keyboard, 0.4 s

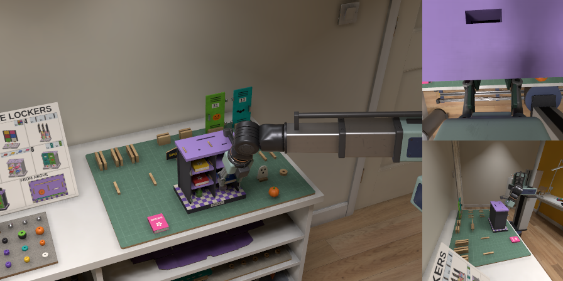R 71 994 1240, -16 91 38, 92 0 38, 45. Base. Camera 1095, 1 57 82, 100 -1 0

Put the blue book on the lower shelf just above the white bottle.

> z11
